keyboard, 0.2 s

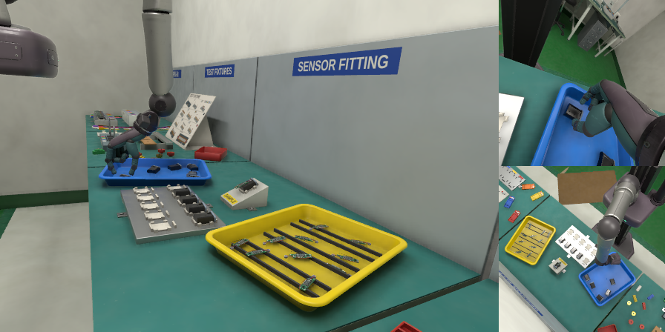R -363 258 911, -1 100 6, -100 -1 -8, 21, tips 15 22 124, 15 72 125, 6 43 74, -10 40 65, -21 39 59. Base. Camera 1096, 2 23 97, 100 -7 0

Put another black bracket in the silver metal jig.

> a1 f11 s1 z3
